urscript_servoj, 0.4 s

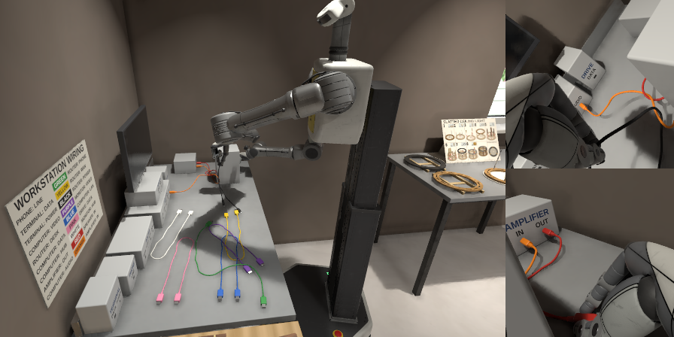R joints -4 12 11 86 18 -33 47, 552 -459 15, 49 41 -77, 64 -76 0, 1, tips 16 37 134, 18 60 136, 7 48 68, -11 46 60. L joints 71 3 -96 89 32 -89 102, 547 -171 183, 3 18 -98, -100 10 -1, 0, tips 17 -43 135, 18 -56 136, 7 -49 68, -11 -47 60. Torso joints 878. Base. Camera 225 1138 776, 11 -90 -42, -99 -12 1
servoj([-0.0779, 0.2037, 0.2001, 1.5093, 0.3146, -0.5675, 0.8221]) # right
rq_move(253) # right
set_thumb([0.016, 0.037, 0.134]) # right
set_index([0.018, 0.060, 0.136]) # right
set_middle([0.007, 0.048, 0.068]) # right
set_ring([-0.011, 0.046, 0.060]) # right
servoj([1.2442, 0.0538, -1.6828, 1.5456, 0.5587, -1.5457, 1.7853]) # left
rq_move(255) # left
set_thumb([0.017, -0.043, 0.135]) # left
set_index([0.018, -0.056, 0.136]) # left
set_middle([0.007, -0.049, 0.068]) # left
set_ring([-0.011, -0.047, 0.060]) # left
set_torso([0.878])
set_base([0.000, 0.000, 0.0000])

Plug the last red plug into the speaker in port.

servoj([-0.0776, 0.2027, 0.2002, 1.5069, 0.3138, -0.5648, 0.8213]) # right
rq_move(255) # right
set_thumb([0.017, 0.048, 0.131]) # right
set_index([0.020, 0.048, 0.131]) # right
set_middle([0.007, 0.048, 0.069]) # right
servoj([1.3852, 0.0529, -1.6183, 1.6066, 0.6787, -1.6495, 1.6071]) # left
set_thumb([0.019, -0.064, 0.127]) # left
set_index([0.022, -0.037, 0.128]) # left
set_middle([0.007, -0.048, 0.068]) # left
set_base([0.000, 0.000, 0.0002])
